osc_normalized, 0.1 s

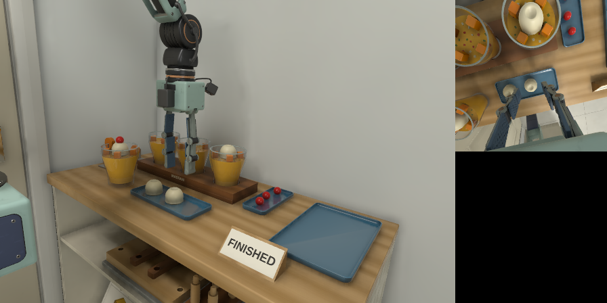R 443 34 102, 0 0 -100, 1 -100 0, 54. Base. Camera -2 -445 298, 77 59 -25, 62 -78 6

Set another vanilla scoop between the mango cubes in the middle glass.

[-0.019, 0.008, -0.034, 0.000, 0.000, 0.000, 0.21, 0.000, 0.000, 0.000]
